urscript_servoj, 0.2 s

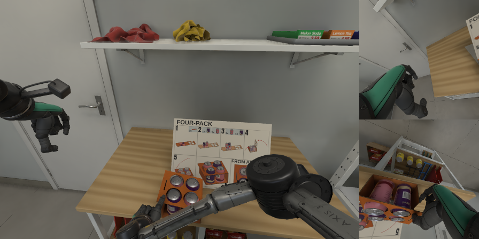R joints 70 8 -112 96 20 -88 -36, 441 12 933, 89 -43 -15, 2 37 -93, 20, tips 16 23 123, 16 71 125, 6 45 63, -10 42 57, -22 41 51. L joints 56 59 -33 119 57 -97 45, 471 260 1205, -1 0 -100, -100 -9 1, 37, tips 15 -11 112, 15 -82 113, 6 -43 74, -10 -41 66, -21 -39 59. Torso joints 384. Base. Camera 98 -11 1468, 86 -11 -50, -12 -99 0
servoj([1.2200, 0.1322, -1.9597, 1.6773, 0.3525, -1.5299, -0.6268]) # right
rq_move(203) # right
set_thumb([0.016, 0.023, 0.123]) # right
set_index([0.016, 0.071, 0.125]) # right
set_middle([0.006, 0.045, 0.063]) # right
set_ring([-0.010, 0.042, 0.057]) # right
set_little([-0.022, 0.041, 0.051]) # right
servoj([0.9821, 1.0374, -0.5833, 2.0795, 0.9957, -1.6862, 0.7912]) # left
rq_move(157) # left
set_thumb([0.015, -0.011, 0.112]) # left
set_index([0.015, -0.082, 0.113]) # left
set_middle([0.006, -0.043, 0.074]) # left
set_ring([-0.010, -0.041, 0.066]) # left
set_little([-0.021, -0.039, 0.059]) # left
set_torso([0.384])
set_base([0.000, 0.000, 0.0000])

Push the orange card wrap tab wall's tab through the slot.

servoj([1.2209, 0.1311, -1.9578, 1.6776, 0.3592, -1.5323, -0.6319]) # right
rq_move(208) # right
set_thumb([0.016, 0.024, 0.123]) # right
set_index([0.016, 0.070, 0.124]) # right
set_ring([-0.011, 0.043, 0.056]) # right
set_little([-0.021, 0.041, 0.051]) # right
rq_move(156) # left
set_index([0.015, -0.083, 0.113]) # left
set_base([0.000, 0.000, 0.0003])
